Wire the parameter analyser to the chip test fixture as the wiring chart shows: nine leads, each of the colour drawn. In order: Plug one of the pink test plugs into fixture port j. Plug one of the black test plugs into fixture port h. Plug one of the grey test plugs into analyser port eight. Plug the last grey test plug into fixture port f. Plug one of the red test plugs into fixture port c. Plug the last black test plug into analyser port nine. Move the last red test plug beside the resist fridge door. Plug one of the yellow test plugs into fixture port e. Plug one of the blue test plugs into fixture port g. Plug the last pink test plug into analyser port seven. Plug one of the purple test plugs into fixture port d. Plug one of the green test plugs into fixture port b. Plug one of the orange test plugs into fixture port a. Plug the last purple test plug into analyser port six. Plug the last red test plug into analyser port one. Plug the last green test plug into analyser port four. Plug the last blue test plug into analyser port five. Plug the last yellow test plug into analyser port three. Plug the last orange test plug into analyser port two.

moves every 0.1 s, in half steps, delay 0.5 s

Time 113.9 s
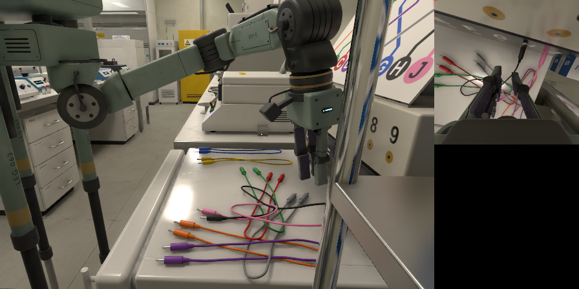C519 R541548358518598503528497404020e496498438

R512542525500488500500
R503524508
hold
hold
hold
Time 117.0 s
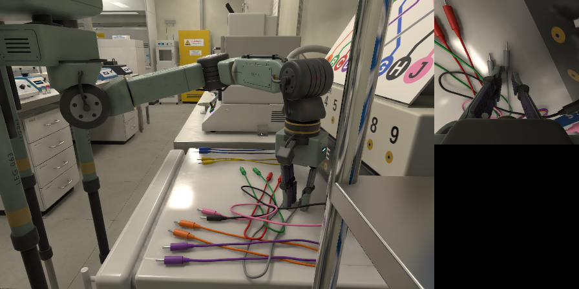C519 R540571370504600503579498439020e496512450

hold
R502502500500500500500
hold
hold
hold
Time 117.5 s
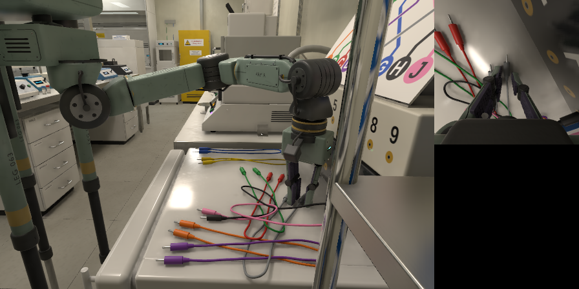C519 R543571374503600504579500439018e496512450

hold
R498480498
R494454494500502500500
R485422485500512500500
R476408474500524500500e495456484
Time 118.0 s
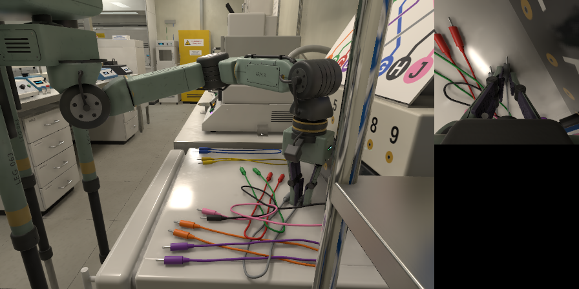C519 R544571375503600504579500439011e496511450

R468406466500544500500e496454478
R465412457500558500500e498462474
R466418449500568500500e502470466
R472426446502572500500
R486434443502574502500
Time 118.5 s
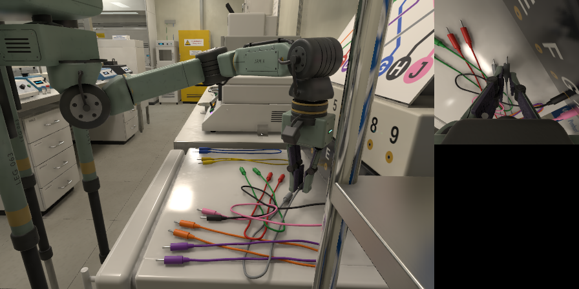C519 R542562373503600504577500436011e495508449

R504442444500570500500
R538458453500550500500e513492437
R563474462500530500500e511492435
R564488477
R547500489
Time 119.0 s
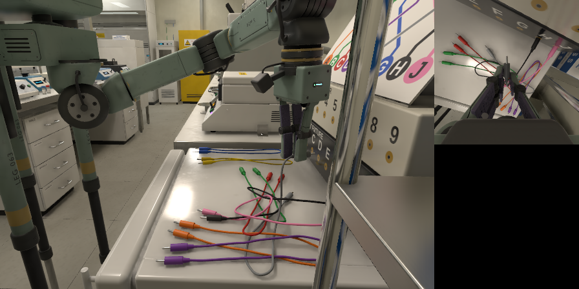C519 R534540362506600502536500407011e495499442

R526502498
hold
R502500502500500498500
R500500502
hold
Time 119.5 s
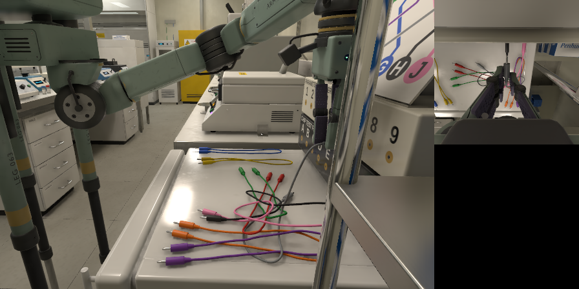C519 R545530351504600500497500400011e498497426

hold
R504500498
R508500499
R512500499
R514500499
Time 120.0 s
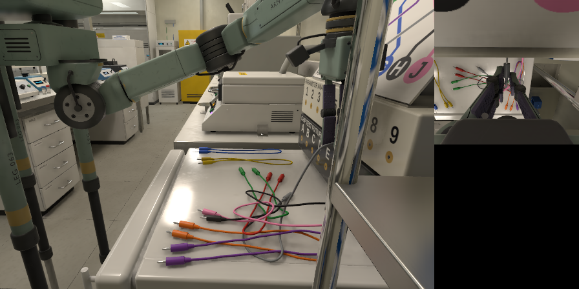C519 R547530351506600500497500400011e499497424

R516500499
R514500499
R518502499
R518502497
R518502497
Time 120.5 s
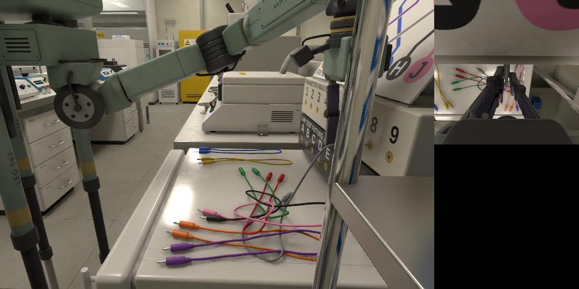C519 R549530350506600500497500400011e499497423

R518502497
R518502499
R510502499
R506502498
R498502500
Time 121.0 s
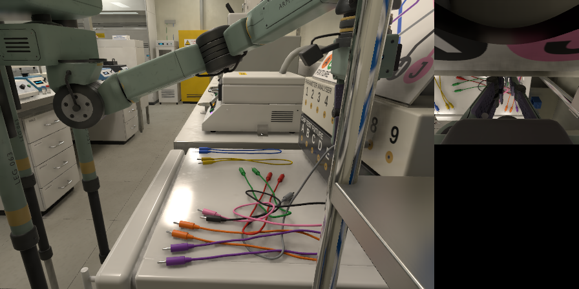C519 R551530350505600501497501400011e499498420

R496502500
hold
hold
R496500500500500502510
hold
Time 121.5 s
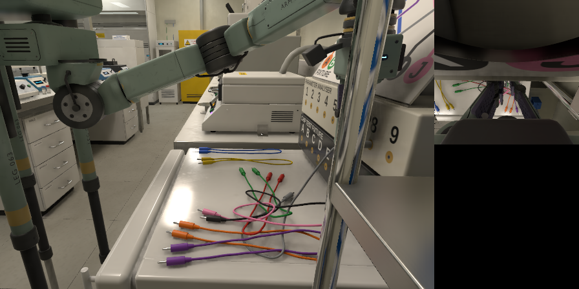C519 R552530350505600501497501400011e499498419

hold
R500500500
R496498500
R480486501e493486512
R463480507500496498500e490480525
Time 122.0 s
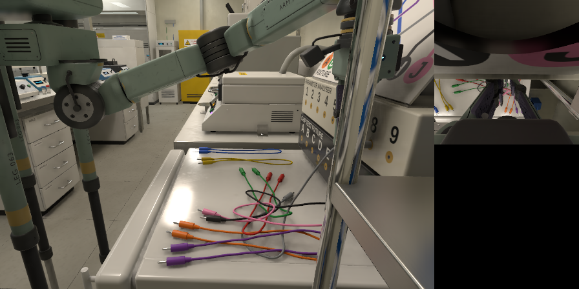C519 R552530350506600500497500400014e499498421

R452488521500478494500e487484547
R451508535501458492500e485490563
R458530547501442490500e483492569
R470546556503436490500
R481560565505436490500
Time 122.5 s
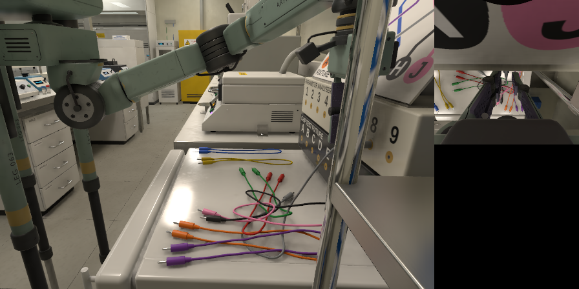C519 R550529350505600500497500400021e499497421

R489570569507438490500
R495578568507440490500e487508547
R497578564507446492500
R500576554504458494500
R501568542504474498500
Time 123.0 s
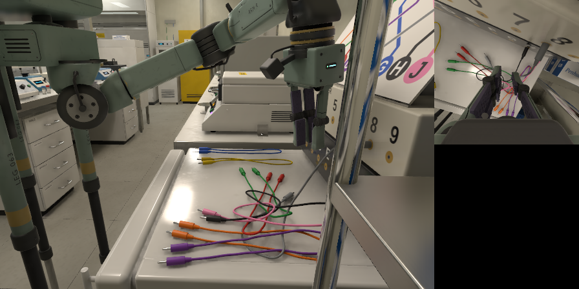C519 R539533360513599505534500406021e495494437

R502554526502488498500
R501536512
hold
R500506500
Re498492498
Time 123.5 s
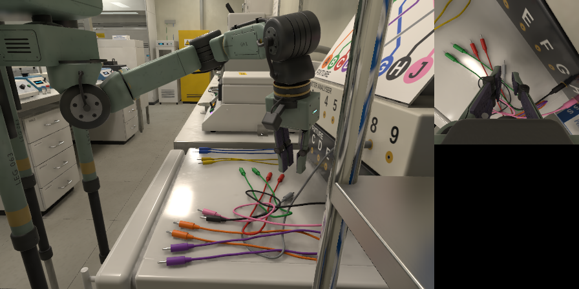C519 R538554377516597518576500435021e492498449

hold
hold
R502510500493502508500
R504522498487504513500
R504532498485506513500
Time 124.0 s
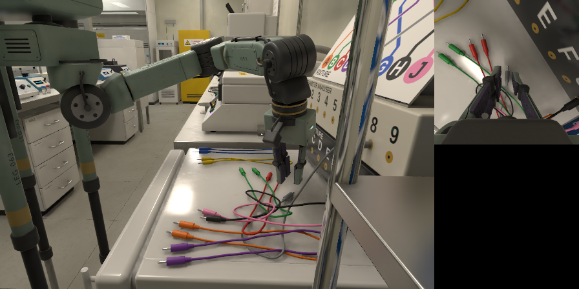C519 R538561380516597519578500437021e492502451

R502532498487506509500
R500530498492504505500
R500526500
R500518500
R498512500
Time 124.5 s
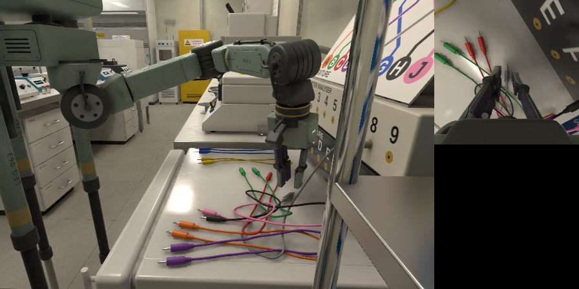C519 R538564380510599513577501436021e492504452

R492506493
R487504487
R485502483
R487502485
R489502487
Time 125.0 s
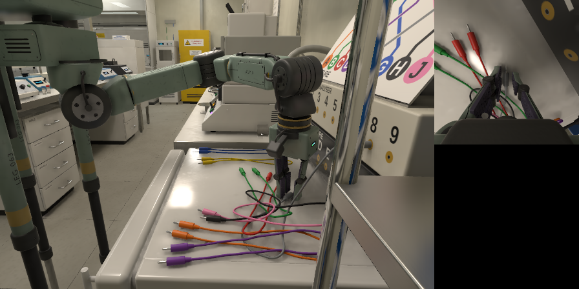C519 R538570379507599508575500434021e493510455

R491502489e503494492
Re500494496
hold
hold
R500502500500498500479
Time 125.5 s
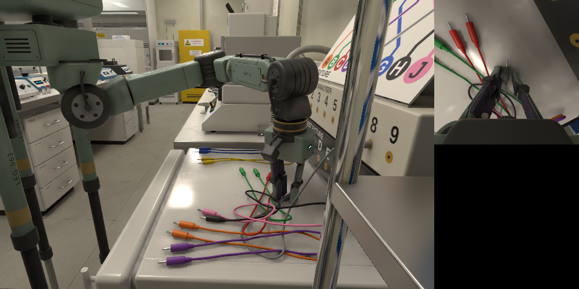C519 R536571376507599508575500434021e493510454

hold
hold
hold
hold
hold
hold
